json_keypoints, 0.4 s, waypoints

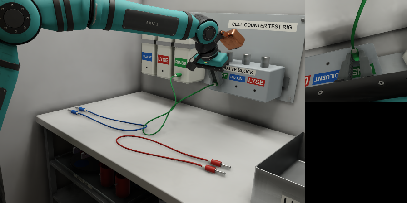R 929 -50 179, 52 12 -85, -22 97 0, 14. Camera 166 -813 421, 51 81 -30, 85 -53 3
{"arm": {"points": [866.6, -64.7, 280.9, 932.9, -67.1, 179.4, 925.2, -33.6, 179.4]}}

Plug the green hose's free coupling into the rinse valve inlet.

{"arm": {"points": [863.9, -64.7, 280.5, 932.5, -76.8, 179.0, 920.3, -23.8, 179.0]}}
